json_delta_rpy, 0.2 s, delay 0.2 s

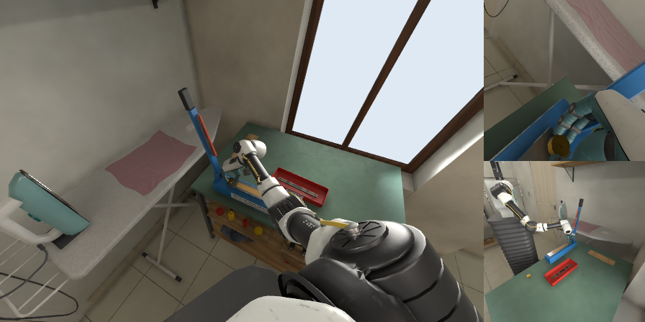R 542 -295 97, -1 0 -100, 66 75 0, 20, tips 15 29 124, 24 63 125, 6 63 125, -10 40 59, -21 40 54. Base. Head -33 46. Camera 60 -48 793, 58 -37 -72, -54 -84 0

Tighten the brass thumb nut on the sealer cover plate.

{"arm": {"rotation": {"roll": 0.0, "pitch": 0.0, "yaw": -18.1}, "grip": 0.05}}
